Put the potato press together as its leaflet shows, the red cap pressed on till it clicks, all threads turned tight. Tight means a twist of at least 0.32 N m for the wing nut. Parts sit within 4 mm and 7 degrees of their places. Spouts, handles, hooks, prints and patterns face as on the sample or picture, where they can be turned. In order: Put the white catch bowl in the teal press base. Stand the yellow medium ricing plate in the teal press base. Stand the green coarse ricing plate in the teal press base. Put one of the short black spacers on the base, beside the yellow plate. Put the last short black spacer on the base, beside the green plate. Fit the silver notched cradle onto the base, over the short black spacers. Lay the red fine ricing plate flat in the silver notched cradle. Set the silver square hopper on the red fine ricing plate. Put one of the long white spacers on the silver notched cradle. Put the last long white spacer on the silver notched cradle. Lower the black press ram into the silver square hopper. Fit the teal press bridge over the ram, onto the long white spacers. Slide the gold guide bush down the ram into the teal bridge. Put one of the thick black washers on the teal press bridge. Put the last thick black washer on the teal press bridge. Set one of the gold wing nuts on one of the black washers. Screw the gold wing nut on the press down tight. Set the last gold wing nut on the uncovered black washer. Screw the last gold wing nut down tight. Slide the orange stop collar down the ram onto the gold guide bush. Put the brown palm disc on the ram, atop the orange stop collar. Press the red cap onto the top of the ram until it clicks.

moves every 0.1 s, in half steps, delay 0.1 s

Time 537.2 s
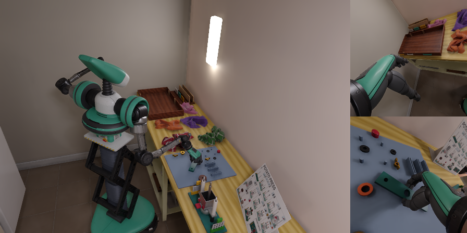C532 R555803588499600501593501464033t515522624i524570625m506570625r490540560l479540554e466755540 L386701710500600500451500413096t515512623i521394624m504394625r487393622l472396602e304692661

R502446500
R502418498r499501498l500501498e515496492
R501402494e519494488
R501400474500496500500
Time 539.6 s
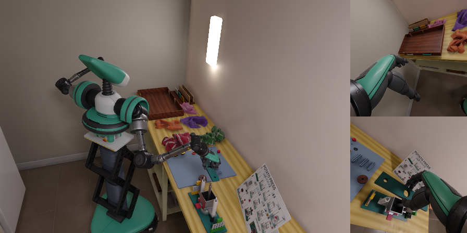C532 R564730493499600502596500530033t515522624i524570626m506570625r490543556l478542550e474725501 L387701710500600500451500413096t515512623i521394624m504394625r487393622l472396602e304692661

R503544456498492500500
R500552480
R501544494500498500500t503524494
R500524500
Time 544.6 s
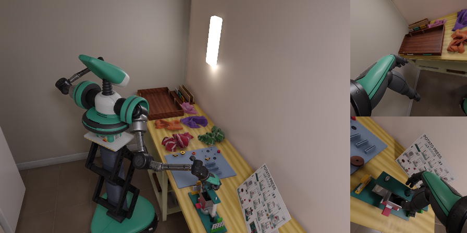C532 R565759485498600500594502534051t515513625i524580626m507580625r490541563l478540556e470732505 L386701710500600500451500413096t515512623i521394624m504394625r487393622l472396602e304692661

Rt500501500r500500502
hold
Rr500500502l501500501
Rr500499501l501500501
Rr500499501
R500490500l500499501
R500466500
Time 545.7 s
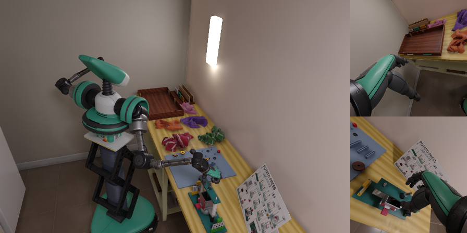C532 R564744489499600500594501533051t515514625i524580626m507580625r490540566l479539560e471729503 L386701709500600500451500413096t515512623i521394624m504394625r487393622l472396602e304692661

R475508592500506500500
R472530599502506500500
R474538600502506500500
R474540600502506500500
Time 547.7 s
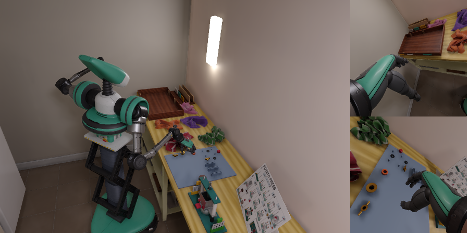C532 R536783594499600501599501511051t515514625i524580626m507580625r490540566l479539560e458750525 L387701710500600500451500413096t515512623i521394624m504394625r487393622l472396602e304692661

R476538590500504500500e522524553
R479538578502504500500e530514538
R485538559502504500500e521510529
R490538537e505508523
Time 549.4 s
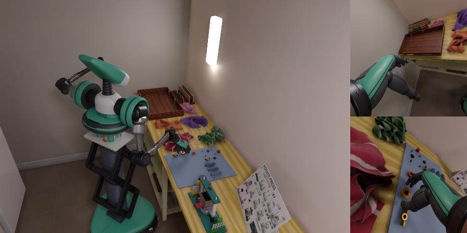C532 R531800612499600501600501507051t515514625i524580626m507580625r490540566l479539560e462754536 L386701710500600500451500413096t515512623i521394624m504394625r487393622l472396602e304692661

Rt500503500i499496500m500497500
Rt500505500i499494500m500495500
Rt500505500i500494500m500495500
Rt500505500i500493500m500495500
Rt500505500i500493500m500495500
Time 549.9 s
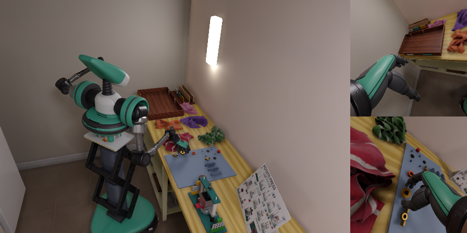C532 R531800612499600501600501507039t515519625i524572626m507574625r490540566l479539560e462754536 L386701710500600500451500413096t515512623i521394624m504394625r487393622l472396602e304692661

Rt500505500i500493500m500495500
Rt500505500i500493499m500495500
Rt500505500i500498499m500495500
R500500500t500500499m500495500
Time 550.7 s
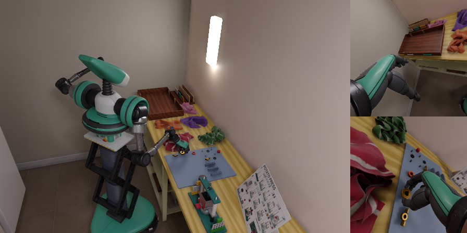C532 R531800612499600501600501507028t515524624i524566625m507567626r490540566l478539559e462754536 L386701710500600500451500413096t515512623i521394624m504394625r487393622l472396602e304692661

Rt501510498m500496498r500500497
Rr500500497l501501498
Rr500500497l501500498
Rr500500497l500500498
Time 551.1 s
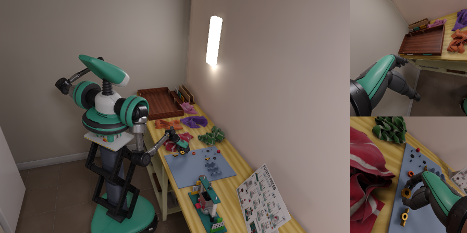C532 R531800612499600501600501507027t515525624i524566626m507567625r490540561l479540555e462754536 L386701710500600500451500413096t515512623i521394624m504394625r487393622l472396602e304692661

R500496500t501510498i499494498r500500497l500500498
R500474500l500500498
R500446498r500501498l500501498
R503422492t501511498m499495499l500501498
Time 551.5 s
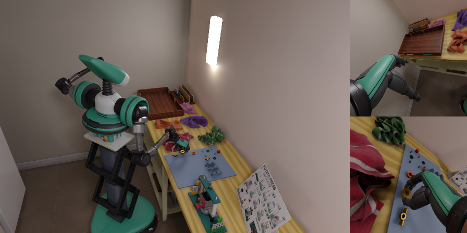C532 R531795612499600501600501507026t515525624i524566625m507567625r490540558l479540553e462754536 L387701710500600500451500413096t515512623i521394624m504394625r487393622l472396602e304692661

R504412482i499493499r500501498e517496490
R511424453t501513497r499501499l500501499
R521444422m500495498
R525458404r500502499
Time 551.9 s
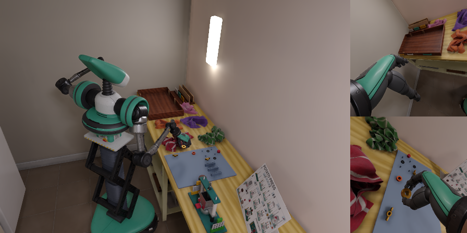C532 R533779602499600501600501508026t515525624i524566626m506567625r490541557l478541551e464752529 L387701710500600500451500413096t515512623i521394624m504394625r487393622l472396602e304692661

R526462400
R526462400
R527462402
R527464402
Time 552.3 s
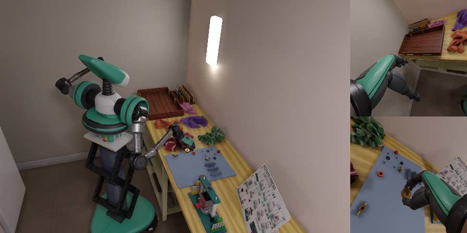C532 R539771581499600501600501508026t515525624i524566626m506567625r490543556l478542551e458746518 L386701709500600500451500413096t515512623i521394624m504394625r487393622l472396602e304692661

R527464402e477468457
R525462402e479466459
R525462402
R526464400
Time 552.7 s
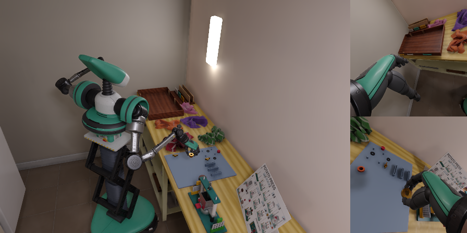C532 R545764560499600502600501508026t515525624i524566626m506567625r490543556l478542551e453739510 L387701710500600500451500413096t515512623i521394624m504394625r487393622l472396602e304692661

R528464401
R527462402
R525462402
R525464402
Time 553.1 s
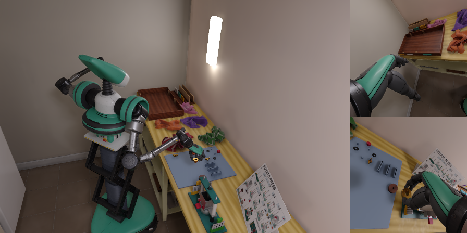C532 R550756539499600502600501508026t515525624i524566626m506567625r490543556l478542551e452734505 L387701710500600500451500413096t515512623i521394624m504394625r487393622l472396602e304692661

R525464402498498498500
R527462402t501512497i499492497e515490490
R527462402500500500500e526500499
R525464402e529494493
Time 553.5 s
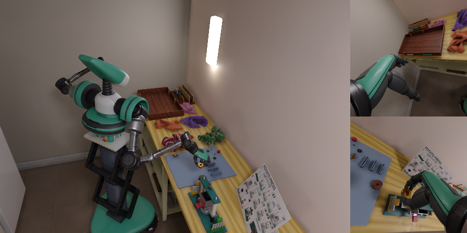C532 R556748518499600502600500509026t514525624i524565625m506567625r490543556l478542551e455732503 L386701709500600500451500413096t515512623i521394624m504394625r487393622l472396602e304692661

R525464402
R525464402498500500500
R525464406
R522470416e539488496
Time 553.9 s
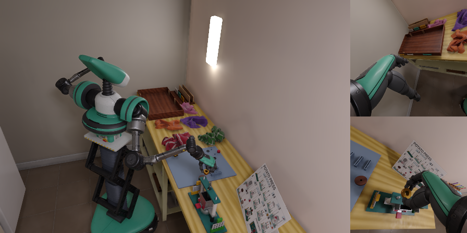C532 R561741500499600502600501509026t514525624i524565625m506567625r490543556l478542551e460728500 L387701710500600500451500413096t515512623i521394624m504394625r487393622l472396602e304693661

R518478430e540496503
R514490445e526494501
R511498461
R504500480
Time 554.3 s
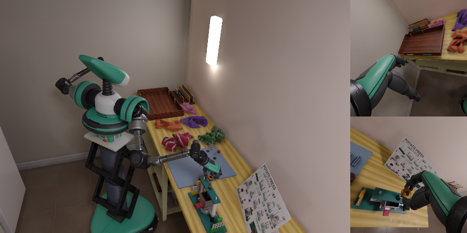C532 R565738486499600502600500509026t514525624i524565625m506567625r490543556l478542551e467725499 L387701710500600500451500413096t515512623i521394624m504394625r487393622l472396602e304693661

R501500494
hold
hold
hold
hold
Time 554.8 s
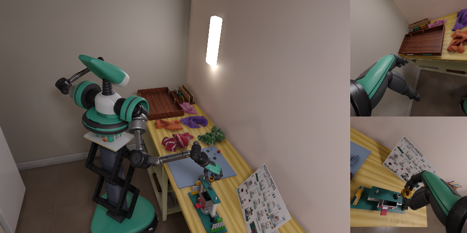C532 R565738484500600502600500509026t514525624i524565625m506567625r490543556l478542551e468724499 L387701710500600500451500413096t515512623i521394624m504394625r487393622l472396602e304692661

R502506502
R502514504502500500500
R502522504
R500528502502500502500
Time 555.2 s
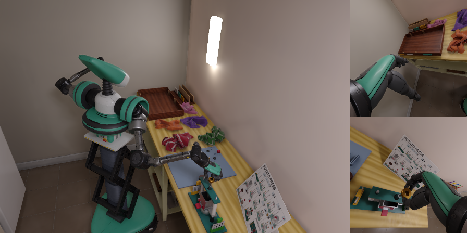C532 R566741485500600503600500509026t514525624i524565625m506567625r490543556l478542551e468726500 L386701710500600500451500413096t515512623i521394624m504394625r487393622l472396602e304692661

R500530500
R500526500
R500516500
hold
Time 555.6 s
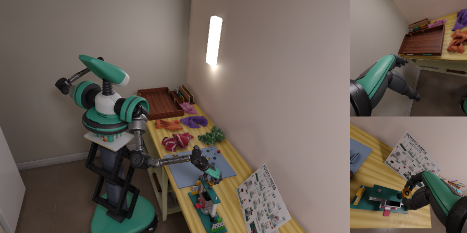C532 R565746485498600503600501509026t514525624i524565625m506567625r490543556l478542551e467727500 L387701710500600500451500413096t515512623i521394624m504394625r487393622l472396602e304692661

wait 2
R500500500
R498506500
R498510500
R498510500
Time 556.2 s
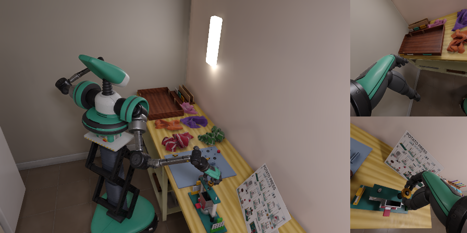C532 R565748485498600503600501509026t514525624i524565625m506567625r490543556l478542551e467728501 L387701710500600500451500413096t515512623i521394624m504394625r487393622l472396602e304692661

R500510500
R500510502500500498500
R498510502
R498512500
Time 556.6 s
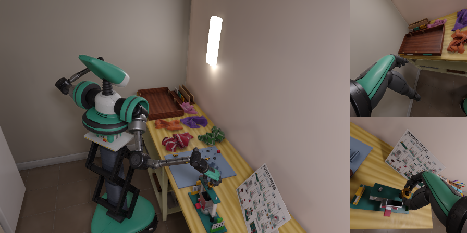C532 R565750485499600503600500509026t514525624i524565625m506567625r490543556l478542551e466729502 L387701710500600500451500413096t515512623i521394624m504394625r487393622l472396602e304692661

R498512500
R500510500
R500510500
R500510500
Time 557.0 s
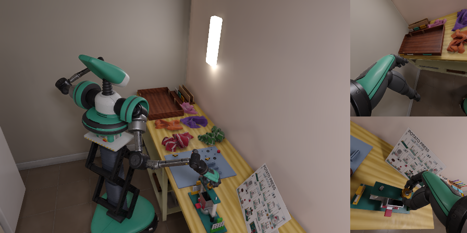C532 R565752485499600503600500509026t514525624i524565625m506567625r490543556l478542551e465730502 L386701710500600500451500413096t515512623i521394624m504394625r487393622l472396602e304692661

R500510500
R500510500
R498510500
R498510500
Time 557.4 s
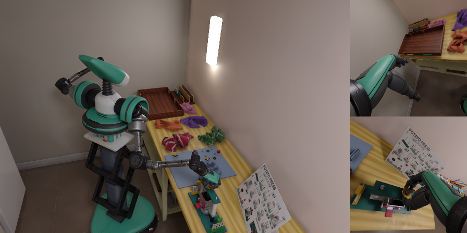C532 R565755485499600503600500509026t514525624i524565625m506567625r490543556l478542551e465731503 L387701710500600500451500413096t515512623i521394624m504394625r487393622l472396602e304692661

R500508502
hold
hold
Rt502510499i499494499m500496499
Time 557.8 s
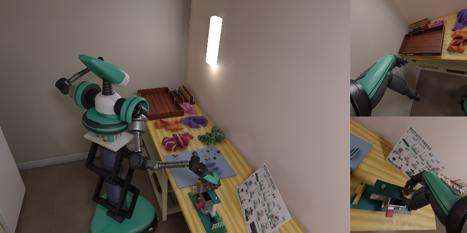C532 R565756485499600503600500509026t514525624i524565625m506566625r490543556l478542551e465731503 L386701710500600500451500413096t515512623i521394624m504394625r487393622l472396602e304692661

Rt501504499i500497499m500498499
Rt500500499i500501500m500501500
Rt500499500
Rt500499500i500502500m500502500
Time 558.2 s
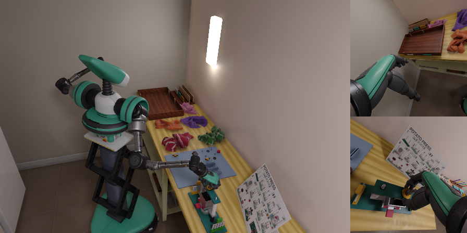C532 R565756485499600503600500509029t514523624i524567625m506567625r490543556l478542551e465731503 L386701710500600500451500413096t515512623i521394624m504394625r487393622l472396602e304692661

Rt500498500i500502500m500503500
Rt500496500i500505500m500505500
Rt500494500i500509500m500508500r500498503l500499504
Rt501495500r500498506l500499503
Rr500499504l501498506
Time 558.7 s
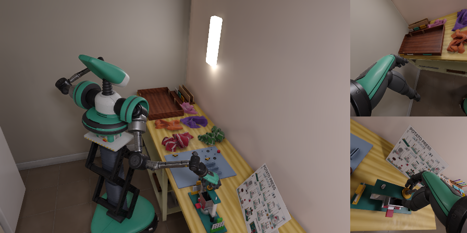C532 R565756485499600503600500509038t514519624i524572625m506573625r490542557l478541552e465731503 L386701710500600500451500413096t515512623i521394624m504394625r487393622l472396602e304692661

Rt501499500r500500502
Rr500500502l501499504
Rl500500502
R500496500r500500502
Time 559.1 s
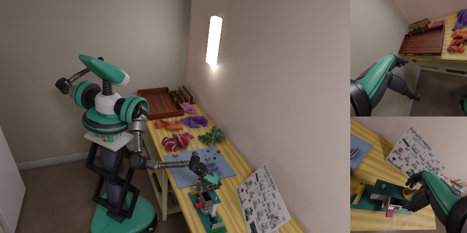C532 R565756485499600503600500509045t515516624i524577625m506577625r490541562l479539558e465731503 L386701710500600500451500413096t515512623i521394624m504394625r487393622l472396602e304692661

R500492500r500500502l500500501
hold
Rr500500502
hold
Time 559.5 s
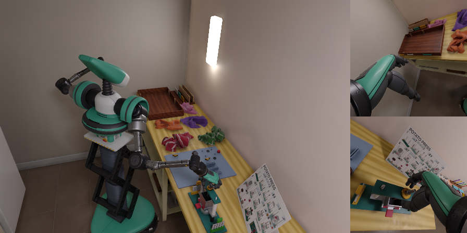C532 R565755485499600503600500509045t515516624i524577625m506577625r490541565l479539560e465731503 L386701710500600500451500413096t515512623i521394624m504394625r487393622l472396602e304692661

hold
R500488500
R500476500
R500474500
R500478500
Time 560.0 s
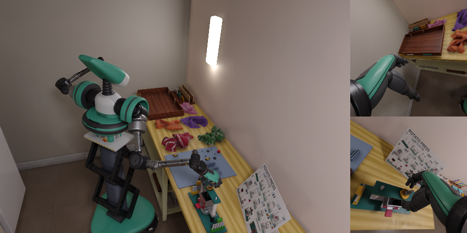C532 R565752485499600503600500509045t515516624i524577625m506577625r490541566l479539560e465730502 L386701710500600500451500413096t515512623i521394624m504394625r487393622l472396602e304692661

hold
R500496500
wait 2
Ri500502500
Rt500494501i498509502m499491497
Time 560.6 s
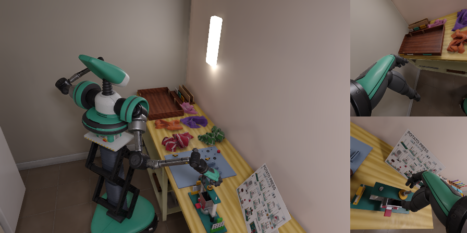C532 R565750485499600503600500509045t515516624i524577625m506577625r490541566l479539560e465729502 L386701710500600500451500413096t515512623i521394624m504394625r487393622l472396602e304692661

Rt500483501i495519501m499475480
Rt500476500i493523499m500469460
Rt500479498i494518497m501481462
Ri496509497m501493476
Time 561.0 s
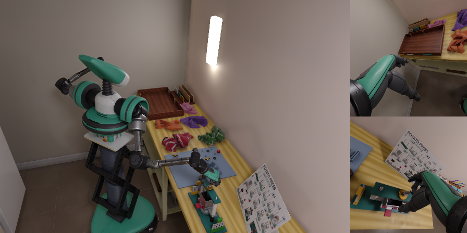C532 R565750485499600503600500509066t515493624i517603625m506545587r490541566l479539560e466729502 L386701710500600500451500413096t515512623i521394624m504394625r487393622l472396602e304692661

Rm501499489
Rm500499494
Rm500500496
hold
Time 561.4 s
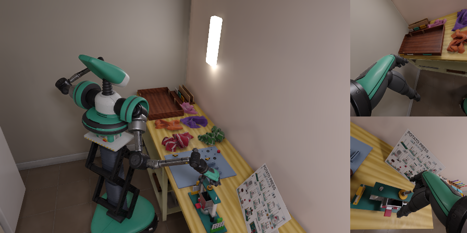C532 R565750485499600503600500509069t515488623i515601625m506544576r490541566l479539560e466729502 L386701710500600500451500413096t515512623i521394624m504394625r487393622l472396602e304692661

hold
R500470500
R501446506500498500500t500507501i500498500
R508450535500494500500t500512501i500493500
R514476568500488500500t500514500i500491500
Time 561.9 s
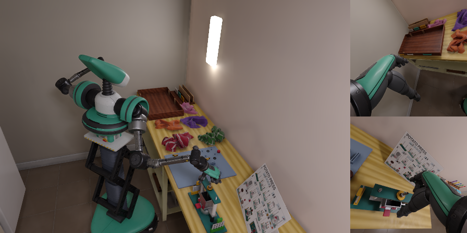C532 R565744485499600503600500510067t515490624i515600626m506544574r490541566l479539560e467727501 L387701709500600500451500413096t515512623i521394624m504394625r487393622l472396602e304692661

R522506591500482500500t500512495i500493498
R525530601500480500500t500512488i500491490
R526538606500480500500t500511484i500488483
R526540604500480500500t501509488i501490485
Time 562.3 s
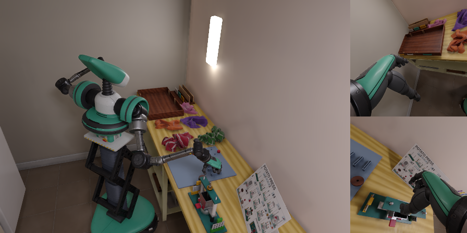C532 R569744503499600503598500521042t515509619i515587623m506544574r490541566l479539560e469729502 L386701710500600500451500413096t515512623i521394624m504394625r487393622l472396602e304692661

R526540604500480500500i501491492
R524540605500482500500t500503498i500497498
R524538605500482500500t500505499i500497499
R526538604500480498500t500503499i500498499e530504516
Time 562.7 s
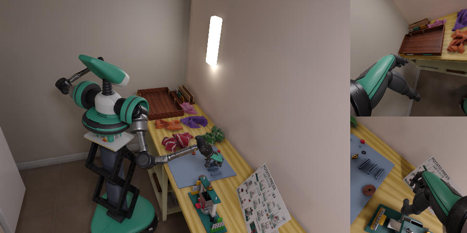C532 R575754528498600501593501536026t516518607i516574608m506544574r490541566l479539560e476733507 L386701710500600500451500413096t515512623i521394624m504394625r487393622l472396602e304692661

R526538604500480498500t501504499i501496499m500500497r500500498l500500498
R524540603502480500500t501500500i500500501m500499500r500499500l501500500
R524540603502480500500t500501500i500498500l501500500
R524540603500480498500t500499500i500501500m500500502l500500501
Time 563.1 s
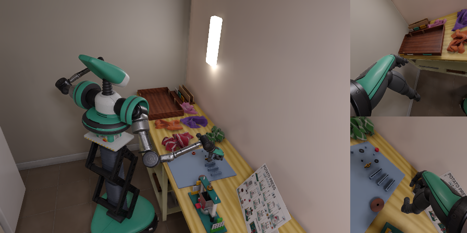C532 R580761548498600501588501548021t517522606i517572607m506544573r491540565l479539559e482733510 L386701710500600500451500413096t515512623i521394624m504394625r487393622l472396602e304692661

R526540604500482498500t500501500
R526538604500482500500i500501500
R524538603500480500500
R524540603500480498500
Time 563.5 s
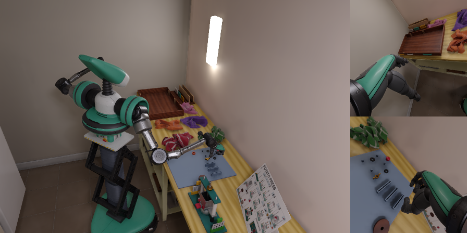C532 R586771572498600500579501561021t517522606i517572607m506544575r491540566l479539560e495733520 L386701710500600500451500413096t515512623i521394624m504394625r487393622l472396602e304692661

R525544601502480498500t500499500
R525550598502482498500
R522562587502484498500
R518576573500488498500
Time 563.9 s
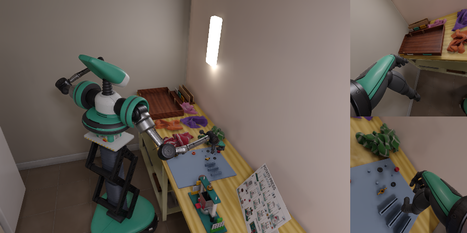C532 R591779591499600500571501571021t517522606i517572607m506544575r491540566l479539560e503732529 L386701710500600500451500413096t515512623i521394624m504394625r487393622l472396602e304692661

R512582550500492498500
R505578527502494500500
R501566510502498500500
R500550502
